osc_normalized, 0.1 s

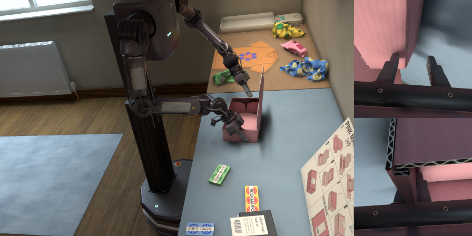R 456 -92 25, 53 3 -85, -6 100 0, 9. L 429 191 87, 53 -41 -74, -6 85 -52, 47. Base. Camera 723 -1305 1022, -37 74 -56, 93 34 -16

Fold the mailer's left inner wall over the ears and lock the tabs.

[0.000, 0.000, 0.000, 0.000, 0.000, 0.000, 0.89, 0.013, -0.077, 0.013, -0.004, -0.008, 0.001, 0.15, 0.000, 0.000, 0.000]
